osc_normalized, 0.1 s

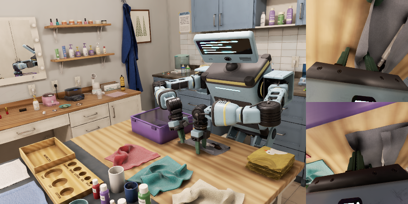R 516 -48 38, 0 30 -96, -100 2 1, 2. L 506 70 17, 1 0 -100, -99 -10 -1, 44. Base. Camera 1397 818 619, -60 -75 -27, -77 64 -7

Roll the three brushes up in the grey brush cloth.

[0.000, 0.000, 0.000, 0.000, 0.000, 0.000, 0.99, 0.011, 0.004, 0.011, 0.000, 0.004, 0.007, 0.26, 0.000, 0.000, 0.000]
